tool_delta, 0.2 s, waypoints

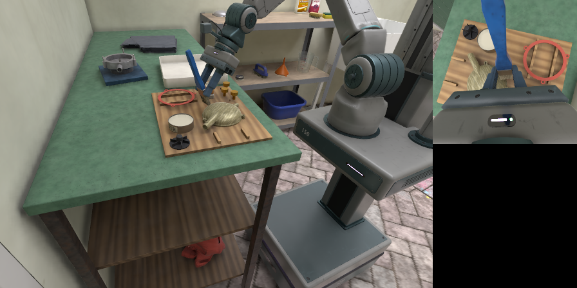R -30 296 661, -46 81 -35, -60 1 80, 31. Base. Camera 1195, 2 60 80, 100 -3 0

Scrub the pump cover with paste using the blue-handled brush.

R511453508500500500469 B500500500
